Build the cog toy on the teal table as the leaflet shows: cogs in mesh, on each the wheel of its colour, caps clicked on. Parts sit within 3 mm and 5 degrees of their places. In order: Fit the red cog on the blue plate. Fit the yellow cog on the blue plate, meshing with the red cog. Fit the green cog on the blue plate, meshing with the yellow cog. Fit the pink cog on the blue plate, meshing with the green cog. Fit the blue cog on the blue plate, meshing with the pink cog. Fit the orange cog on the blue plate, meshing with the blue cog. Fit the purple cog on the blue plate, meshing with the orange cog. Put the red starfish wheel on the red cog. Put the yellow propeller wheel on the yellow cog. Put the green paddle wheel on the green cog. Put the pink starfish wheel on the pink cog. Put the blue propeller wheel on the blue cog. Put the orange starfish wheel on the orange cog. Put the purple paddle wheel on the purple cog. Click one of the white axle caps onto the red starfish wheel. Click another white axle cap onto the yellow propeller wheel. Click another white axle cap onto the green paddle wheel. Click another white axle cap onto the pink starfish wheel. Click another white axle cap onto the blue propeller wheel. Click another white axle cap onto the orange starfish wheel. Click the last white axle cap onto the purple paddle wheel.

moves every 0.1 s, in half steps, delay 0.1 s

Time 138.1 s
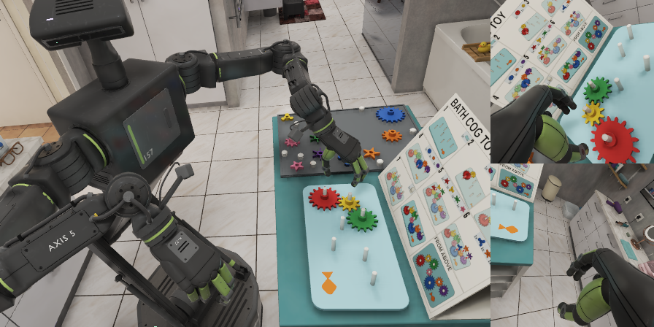C540 R467639332500600501582501442045t515517624i524576625m507577625r490540566l478539559e381604307 L543663421501600500416501554058t515490624i524417625m506417625r490459564l478460558e516617509

L460512606500512503500r500501501l501500501
L460512606499512502500
L461510607500512500500l501501501
L460510606502512501500
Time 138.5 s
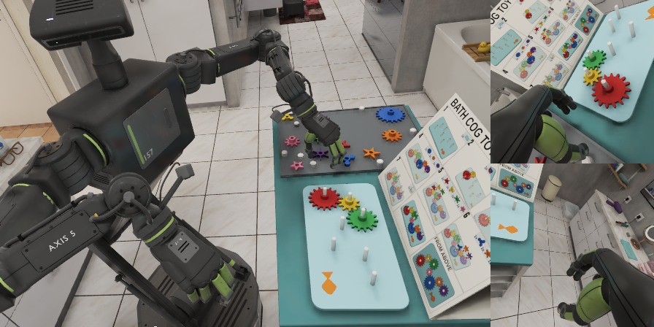C540 R467639332500600501582501442045t515517624i524576625m507577625r490540566l478539559e381604307 L534665444501600500421501562058t515490624i524417625m506417625r490460566l479460559e504616533

L460510606502512501500
L461510604500510503500
L461512604500510503500
L462512600500512500500e387462553
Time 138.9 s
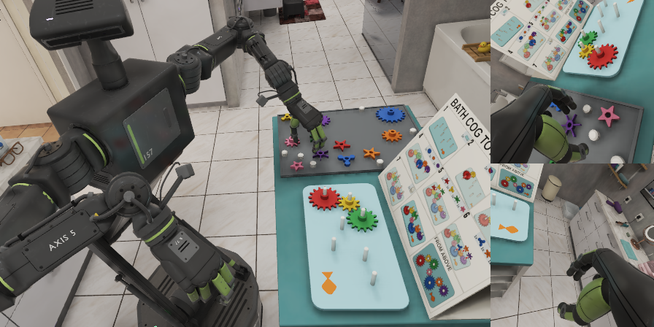C540 R467639332500600501582501442045t515517624i524576625m507577625r490540566l478539559e381604307 L526668467500600500427500568058t515490624i524417625m506417625r490460566l479461560e482609551

L466510588500510500500e398470539
L474510571500508500500e420474524
L484512549
L492514527502502501500
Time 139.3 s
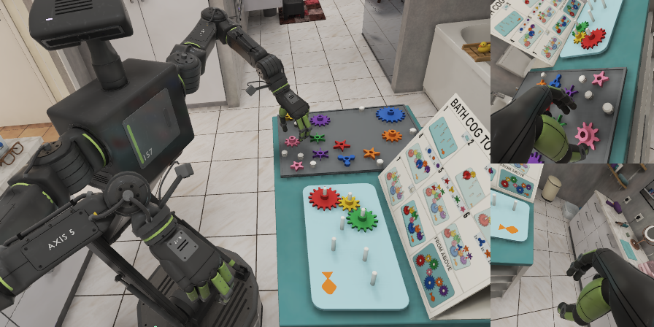C540 R467639333500600501582500442045t515517624i524576625m507577625r490540566l478539559e381604307 L519671484501600500431501573058t515490624i524417625m506417625r490460566l479461560e460601560

L497508510
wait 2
L498498499
L498500499t500493500i500506500m500506500
L498514496t500487500i500512500m500512500
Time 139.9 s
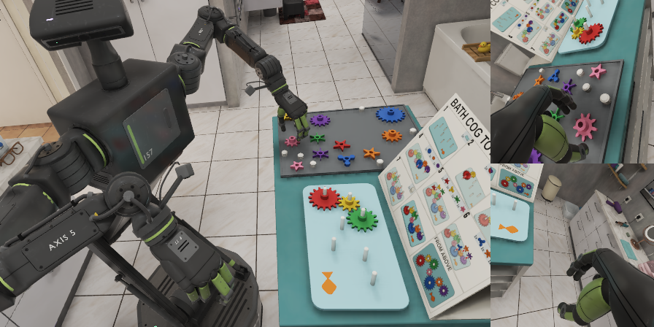C540 R467639333500600501582501442045t515517624i524576625m507577625r490540566l478539559e381604307 L518672487500600501432500573058t515490624i524417625m506417625r490460566l479461560e457600560

L497528495i500512500m500512500
L498524496t500490500i500512500m500512500
L500510500t500491500i500512500m500512500
L500502500t500491500i500505500m500507500
